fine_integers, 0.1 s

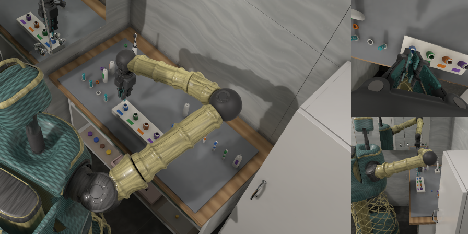R 590 3 154, 1 1 -100, -28 -96 -2, 7. Base. Camera -407 -568 1688, 54 17 -82, 46 -88 13
59050,270,15355,-30952,4471,-119,734,0,0,0

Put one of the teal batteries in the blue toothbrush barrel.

58975,-575,13434,-31021,4503,-104,30,3,0,-1
